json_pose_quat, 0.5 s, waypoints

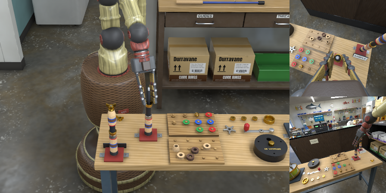R 601 -4 203, 46 0 -89, 0 -100 0, 31. Base. Camera 1798 -462 1153, -76 28 -59, 34 94 0
{"arm": {"position": [0.601, -0.004, 0.203], "rotation": [0.000, -0.972, -0.001, -0.235], "gripper": 0.031}, "base": [0.000, 0.000, 0.000]}

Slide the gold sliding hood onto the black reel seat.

{"arm": {"position": [0.600, -0.005, 0.158], "rotation": [0.002, -0.973, -0.001, -0.230], "gripper": 0.020}}
